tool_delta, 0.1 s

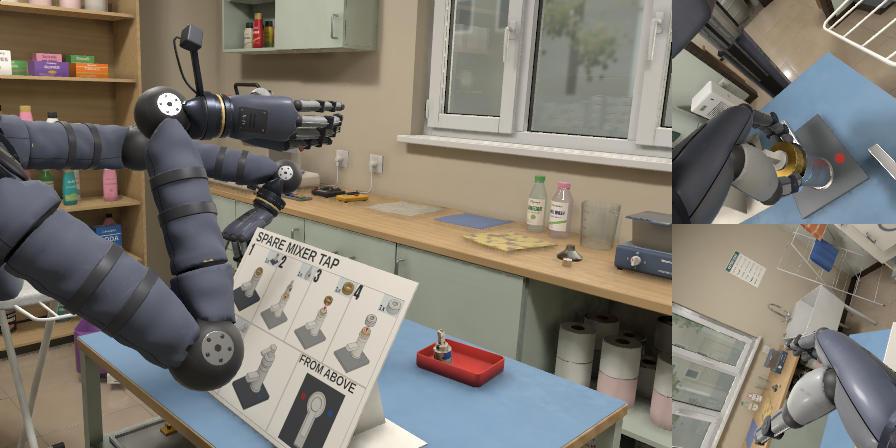R -51 24 985, 40 -10 91, 91 16 -38, 96, tips 15 -12 123, 21 106 124, 4 106 125, -13 107 122, -28 104 102. L -195 384 1309, 0 100 0, 79 0 62, 39, tips 15 -20 124, 25 -71 125, 8 -78 126, -10 -43 56, -22 -42 51. Base. Camera 527, 1 21 98, 100 -3 0

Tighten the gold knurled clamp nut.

R500502499500500500500 L495500500500499502485t494474492i498508498m500516495r500500500l500500500 B500500500
